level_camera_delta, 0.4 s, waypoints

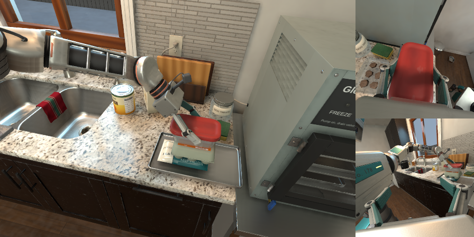R 108 305 -175, -65 7 76, 76 -1 65, 144. L 100 442 464, 70 70 -14, -20 0 -98, 97. Camera 601, 4 65 76, 100 -7 0

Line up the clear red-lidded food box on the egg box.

R500500500500500500501 L507507499500500501497
